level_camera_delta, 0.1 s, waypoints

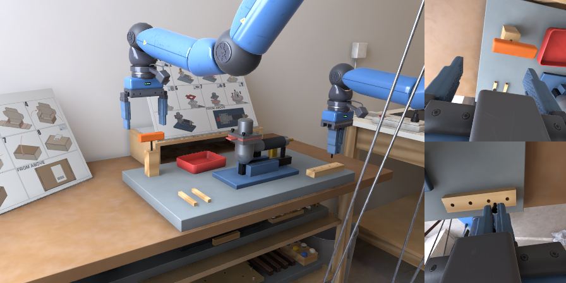R 383 319 1094, 0 100 -1, 80 1 60, 8. L -179 222 990, 0 100 0, 84 0 55, 94. Base. Camera 419, 1 27 96, 100 -2 0

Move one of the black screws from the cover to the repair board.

R523520508501505499492 L494494478500500500500 B500500500
